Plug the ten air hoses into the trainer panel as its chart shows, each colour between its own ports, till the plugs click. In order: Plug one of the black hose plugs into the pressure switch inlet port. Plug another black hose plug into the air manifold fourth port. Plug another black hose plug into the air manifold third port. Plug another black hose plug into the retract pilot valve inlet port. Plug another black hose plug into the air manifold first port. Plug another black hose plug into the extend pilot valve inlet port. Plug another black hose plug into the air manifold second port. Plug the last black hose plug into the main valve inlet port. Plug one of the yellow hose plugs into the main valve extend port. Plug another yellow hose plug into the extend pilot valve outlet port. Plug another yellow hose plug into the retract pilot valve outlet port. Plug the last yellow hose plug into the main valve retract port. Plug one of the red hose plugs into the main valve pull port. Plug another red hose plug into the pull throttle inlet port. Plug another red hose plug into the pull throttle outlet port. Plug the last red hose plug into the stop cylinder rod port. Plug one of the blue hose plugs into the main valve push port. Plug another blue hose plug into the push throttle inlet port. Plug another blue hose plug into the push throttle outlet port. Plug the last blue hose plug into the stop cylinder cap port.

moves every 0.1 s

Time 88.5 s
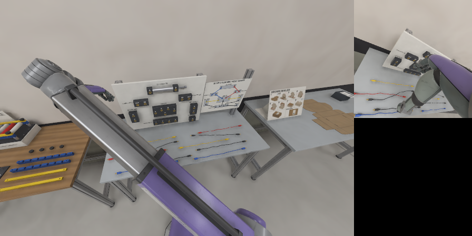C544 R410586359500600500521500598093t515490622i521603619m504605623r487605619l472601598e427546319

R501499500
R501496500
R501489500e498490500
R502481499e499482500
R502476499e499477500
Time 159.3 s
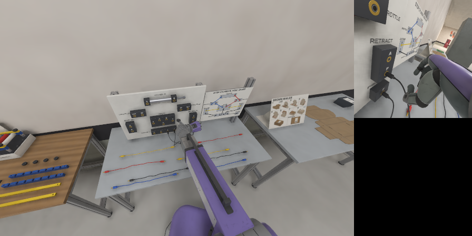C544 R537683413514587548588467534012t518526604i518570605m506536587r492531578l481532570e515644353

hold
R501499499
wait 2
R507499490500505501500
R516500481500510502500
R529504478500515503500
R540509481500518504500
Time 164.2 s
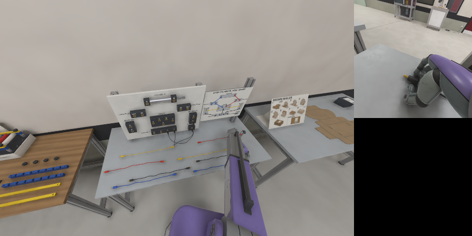C544 R646732384544589512526500403012t518526604i518569605m506536587r492531578l481533570e604680383

hold
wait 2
Rt500504500i500497501
Rt500505500i500496500
hold
Rt500503500i500496500
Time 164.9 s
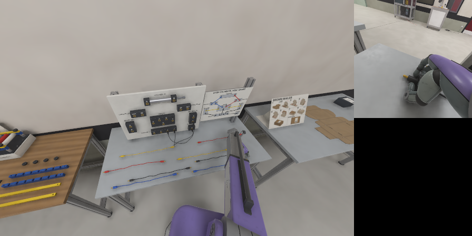C544 R646733384544589512526500404006t518530604i518565604m506536587r492531578l482533570e604680383

Ri500496500
Rt499502500i500496500
Rt499502500i500496500
Rt499503500i501496499
Rt499503500i500496499
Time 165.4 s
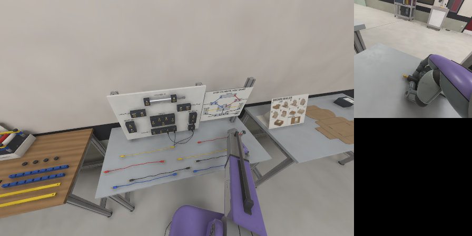C544 R646733384544589512526500404000t518533604i519560604m506536587r492531578l481533570e604680382

Rt499500500i500499500
Rt500503499i501496498m500500498r500499498l501500499
Rt500507497i501493496m500498496r500499496l501499496
Rt500509496i502491495m500498496l502499496
Rm500498496r500499496l502499496
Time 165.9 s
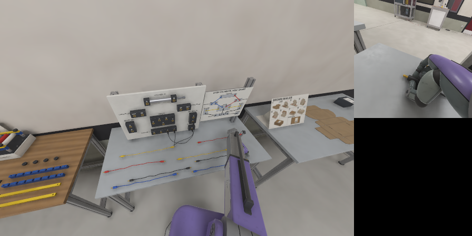C544 R646733384544589512526500404000t518535603i519558604m506534583r492531575l483532566e604681382

Rt500508496i502491495m500498496r500499496l502500496
Rm500499496r500499496l501499496
Rm500499496r500499496l501499496
Rm500499496r500499496l500499496
Rm501499496r500499496
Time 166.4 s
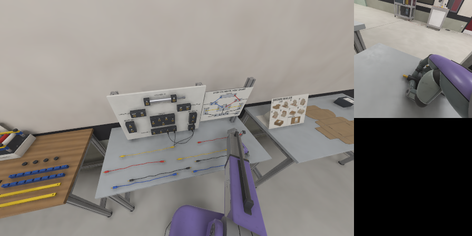C544 R646733384544589512526500404000t519536604i520559604m506532577r492529569l483530560e604680383

R500500499t500509495i501489494m501499496r500499496l500500498
R500494499t501512493i502487492m500499496r500499496l501501498
R499486499501499501500m500500497r500500496
R494474496501497500500t501510494i503488493m500500497l500501499
R486467493501495500500t500506496i502492496r500500497l500500499
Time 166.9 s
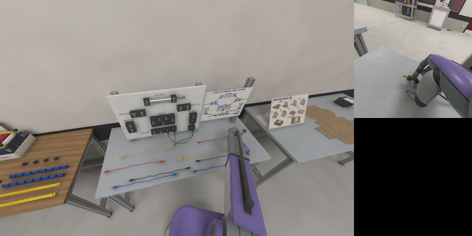C544 R644726383543589514529501404000t518536604i519558604m507532572r492528565l483531557e603676381

R472465487500493500500t500505497i501494497m500501498r500500497
R460466482501492500500
R452469479501491500500t500506496i501492495
R450473477501490501500t500507495i502491494r499501499
R449475477501490501500t500508494i502490493
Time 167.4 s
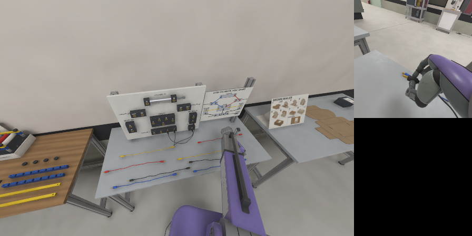C544 R623711375540589521543502410000t518536604i519559604m507533570r492528564l483531556e584661367

R448476477501490501500t501510494i503489493
R448477478500491501500t501511493i503488492
R448478478500491501500t501512492i501487491
R448479478501491501500t502513491i498488493
R447479479501490501500
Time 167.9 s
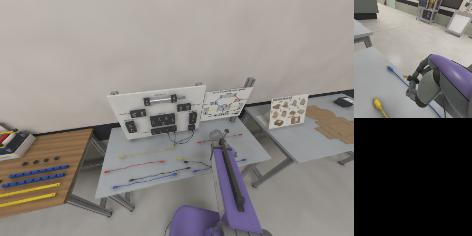C544 R598700364535589529557504418000t518536604i519558603m507533570r492529564l483531556e561650348

R446482490501490501500
R445485502500490501500
R443487511500490501500
R442487512500491501500
R441486510501491501500
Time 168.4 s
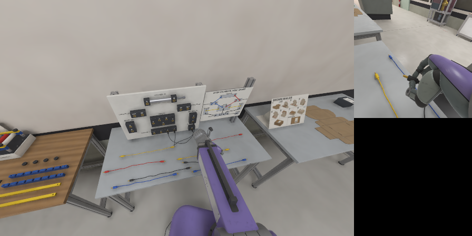C544 R573693366530589534569505427000t518536604i519558603m507533570r492529564l483531556e538644342

R442486506501491502500
R441485503501491502500
R442485500500492501500
R442484497500492501500
R442484494501492502500
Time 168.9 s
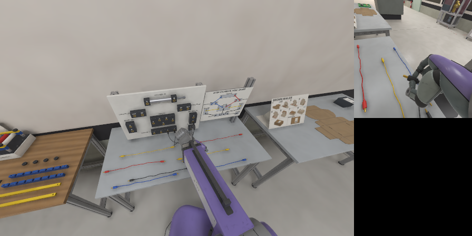C544 R541685366524589539579506439000t518536604i519558604m507533570r492529564l483531556e516638338

R442483490501492502500
R443483487500493501500
R444483484500493501500
R445483481500492501500
R446483478500492502500
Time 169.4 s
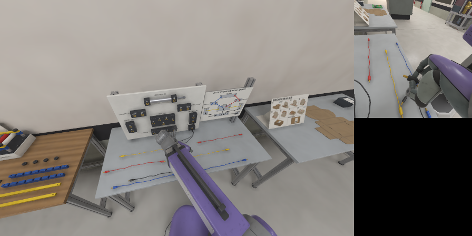C544 R516678360518589543585507448000t518536604i519558604m507533570r492529564l483531556e495631329

R447483475500492502500
R448484473500492502500
R449485471500491501500
R450486469500490501500
R451489468500489502500
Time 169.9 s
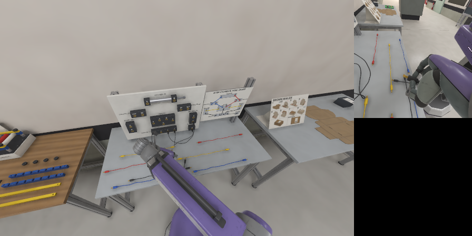C544 R488670345509589546593509463000t518536604i519558604m507533570r492529564l483531556e477624314

R453497473500487502500
R454506483500485502500
R458516506500486502500
R463522528500488502500
R472528543500489502500
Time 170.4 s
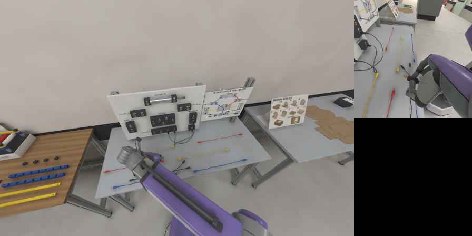C543 R466671345497588547598511484000t518536604i519558604m507533570r492529564l483531556e462622307

R480531549500490502500
R486532551500490502500
R489532552500490502500
R490533552500490502500
R491533552500490502500
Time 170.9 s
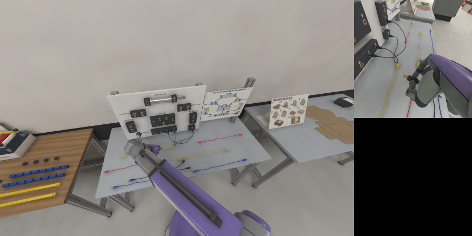C544 R460692370488589545599514500000t518536604i519558604m507533570r492529564l483531556e458640325

R491532553501490501500
R491532553501490501500t501513490i502488493
R490531553501490502500
R491530552500490502500
R492524549500491501500
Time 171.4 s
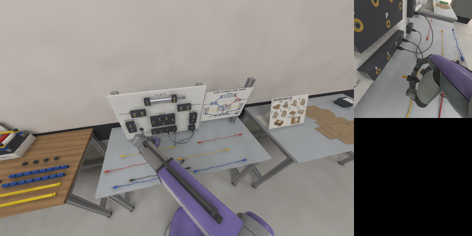C544 R455707395479588542597515517000t517536604i523558604m507533570r492529564l483531556e456653346

R493519543500492501500
R495512534501495501500
R496506525501497501500
R498502515
Rt502512491i497490495
